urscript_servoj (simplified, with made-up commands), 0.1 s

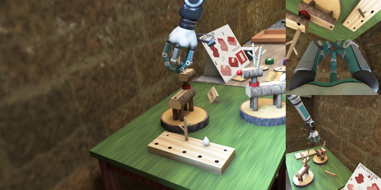R joints -22 27 121 0 12 -45, 550 199 264, 32 13 -94, 36 90 24, 19, tips 0 -17 147, 17 -5 147, 10 14 147, -10 14 147, -16 -5 147. Torso joints 859. Base. Camera 32 999 544, 61 -70 -36, -78 -61 -13
servoj([-0.3835, 0.4659, 2.1163, 0.0081, 0.2081, -0.7862])
rq_move(224)
set_thumb([0.000, -0.017, 0.147])
set_index([0.017, -0.005, 0.147])
set_middle([0.010, 0.014, 0.147])
set_ring([-0.010, 0.014, 0.147])
set_little([-0.016, -0.005, 0.147])
set_torso([0.859])
set_base([0.000, 0.000, 0.0000])

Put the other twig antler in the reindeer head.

servoj([-0.4118, 0.4901, 2.1233, 0.0170, 0.1824, -0.8808])
set_index([0.016, -0.005, 0.147])
set_ring([-0.010, 0.015, 0.147])
set_base([0.000, 0.000, -0.0001])
